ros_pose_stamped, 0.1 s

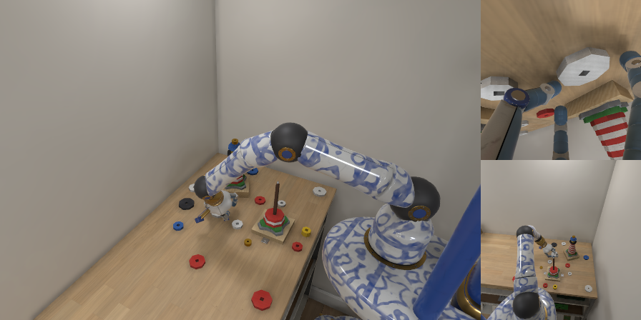R 605 91 24, 16 -53 -84, 73 -50 45, 65, tips 0 -8 147, 70 41 147, -29 17 147. Base. Camera 2 738 843, 53 -64 -56, -76 -65 2
pose: {position: {x: 0.6052, y: 0.0912, z: 0.0240}, orientation: {x: 0.866, y: 0.410, z: -0.044, w: 0.284}}
gripper: {position: 0.0654}
thumb: {thumb_x: 0.0000, thumb_y: -0.0082, thumb_z: 0.1469}
index: {index_x: 0.0696, index_y: 0.0405, index_z: 0.1469}
middle: {middle_x: -0.0291, middle_y: 0.0166, middle_z: 0.1466}
base: {forward: 0.0000, left: 0.0000, turn_left: 0.000}

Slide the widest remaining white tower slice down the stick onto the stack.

pose: {position: {x: 0.6049, y: 0.0900, z: 0.0179}, orientation: {x: 0.865, y: 0.412, z: -0.044, w: 0.284}}
gripper: {position: 0.0656}
thumb: {thumb_x: 0.0000, thumb_y: -0.0084, thumb_z: 0.1471}
index: {index_x: 0.0702, index_y: 0.0405, index_z: 0.1467}
